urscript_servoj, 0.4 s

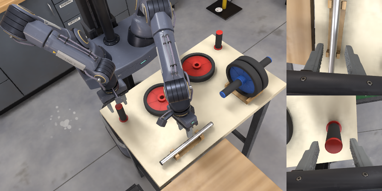R joints 14 23 27 119 -40 52 40, 378 -181 109, 0 0 -100, 0 -100 0, 54. L joints -30 69 -16 44 -8 69 119, 641 -32 113, 13 1 -99, -99 -5 -13, 38. Torso joints 535. Camera 1050 -310 1037, -56 21 -80, 53 83 -15
servoj([0.2392, 0.4041, 0.4737, 2.0836, -0.6904, 0.9042, 0.7033]) # right
rq_move(130) # right
servoj([-0.5259, 1.2128, -0.2717, 0.7607, -0.1387, 1.2058, 2.0793]) # left
rq_move(168) # left
set_torso([0.535])

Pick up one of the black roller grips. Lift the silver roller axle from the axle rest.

servoj([0.2205, 0.5530, 0.3812, 2.1240, -0.8675, 0.7486, 0.8381]) # right
servoj([-0.4842, 1.3276, -0.2720, 0.7443, -0.1347, 1.0969, 2.0789]) # left
rq_move(173) # left
